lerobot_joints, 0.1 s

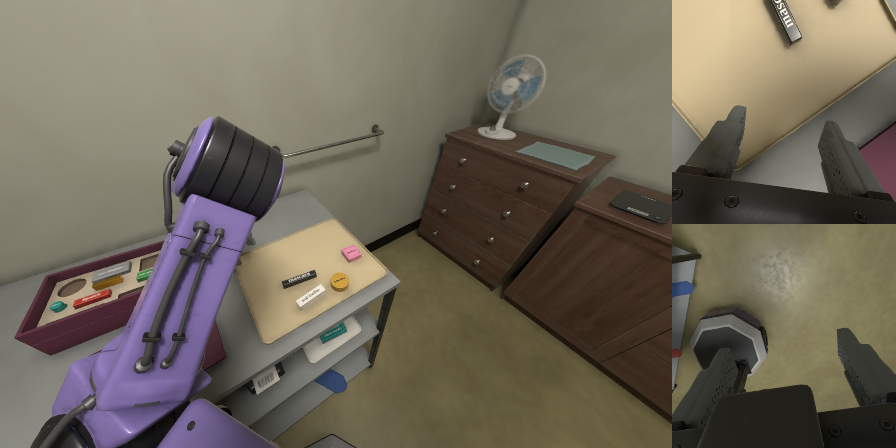R joints 153 -1 -41 78 48 -98 -10, 486 -470 304, 0 0 -100, 0 -100 0, 94. L joints 136 -9 -55 106 81 -89 54, 418 444 136, 5 -27 -96, -98 -19 0, 67. Torso joints 651. Base. Camera 128 34 597, 70 31 -64, 40 -92 0
{"right_j1.pos": 152.6, "right_j2.pos": -0.6, "right_j3.pos": -40.6, "right_j4.pos": 77.8, "right_j5.pos": 47.9, "right_j6.pos": -97.8, "right_j7.pos": -10.1, "right_grip.pos": 100, "left_j1.pos": 135.7, "left_j2.pos": -9.1, "left_j3.pos": -54.9, "left_j4.pos": 105.7, "left_j5.pos": 81.4, "left_j6.pos": -89.2, "left_j7.pos": 53.6, "left_grip.pos": 71, "t1.pos": 651.4, "forward.pos": 0.0, "left.pos": 0.0, "turn_left.pos": 0.0}

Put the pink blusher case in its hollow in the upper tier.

{"right_j1.pos": 152.7, "right_j2.pos": -0.6, "right_j3.pos": -40.6, "right_j4.pos": 77.8, "right_j5.pos": 47.9, "right_j6.pos": -97.9, "right_j7.pos": -10.0, "right_grip.pos": 100, "left_j1.pos": 135.5, "left_j2.pos": -13.8, "left_j3.pos": -47.2, "left_j4.pos": 101.3, "left_j5.pos": 80.7, "left_j6.pos": -88.6, "left_j7.pos": 55.6, "left_grip.pos": 71, "t1.pos": 650.8, "forward.pos": 0.0, "left.pos": 0.0, "turn_left.pos": 0.0}
